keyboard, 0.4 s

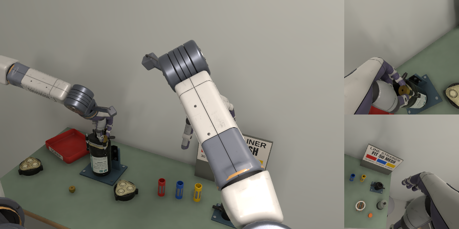R 92 402 590, 0 100 0, 67 0 74, 96, tips 15 -12 123, 21 106 124, 4 106 125, -13 107 122, -28 104 102. L -201 665 928, 0 100 -1, -36 -1 -93, 7, tips 12 -31 124, 16 -61 124, 6 -45 63, -10 -43 56, -22 -42 51. Camera 875, 3 52 86, 100 -6 0

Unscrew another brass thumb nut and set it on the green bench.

L> a1 q47 x7
